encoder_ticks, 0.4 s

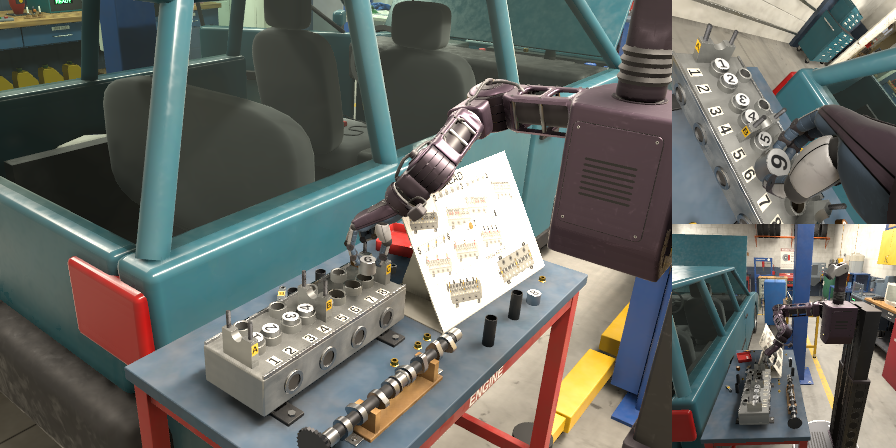R joints 84 18 -104 119 39 -74 86, 423 75 1018, 0 0 -100, 91 42 0, 23, tips 13 20 104, 20 57 105, 5 56 105, -9 35 47, -18 35 43. Torso joints 778. Base. Camera -193 918 1559, 58 -70 -41, -77 -64 2
3001,2258,867,3396,2497,1207,3031,23,13,20,104,20,57,105,5,56,105,-9,35,47,-18,35,43,778,0,0,2048

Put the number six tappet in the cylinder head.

3001,2257,868,3397,2497,1206,3032,8,14,35,101,19,49,103,5,48,102,-9,36,47,-18,34,44,778,0,0,2048
